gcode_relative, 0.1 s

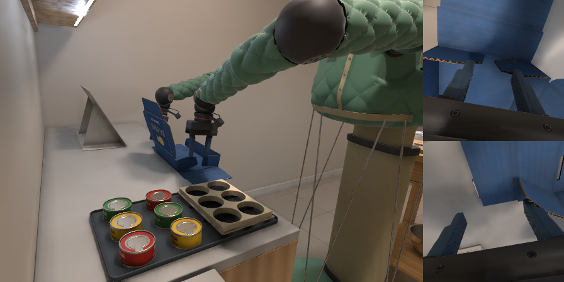R 795 -409 894, 23 10 -97, -22 97 5, 80. L 664 -83 919, 9 2 -100, 97 21 9, 52. Base. Camera 904 800 1204, -30 -92 -25, -95 30 5

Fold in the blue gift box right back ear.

T1 G91 G1 X-9.1 Y13.5 Z0.9 A0.3 B-1.4 C0.4 S80.0
T2 G91 G1 X0.0 Y0.0 Z0.0 A0.0 B0.0 C0.0 S54.8
